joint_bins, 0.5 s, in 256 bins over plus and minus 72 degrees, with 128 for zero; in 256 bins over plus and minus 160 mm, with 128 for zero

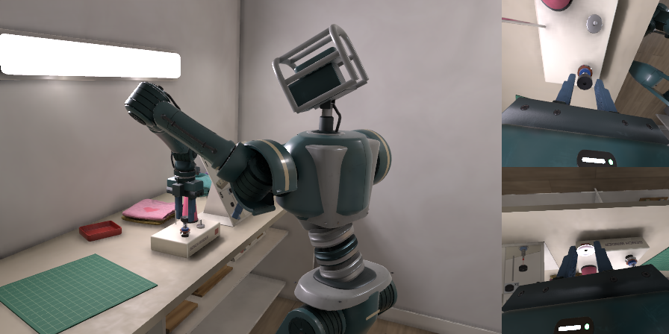R joints 87 19 -92 123 -114 81 -111, 358 29 104, 30 22 -93, -60 80 0, 31. L joints -45 142 35 118 114 -57 166, 399 209 119, 0 0 -100, -94 -34 0, 37. Torso joints 394. Base. Camera -648 864 553, 73 -65 -21, -66 -75 3

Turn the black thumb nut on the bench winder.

128 128 128 128 127 128 128 64 125 125 132 128 124 124 91 85 128 128 128 128
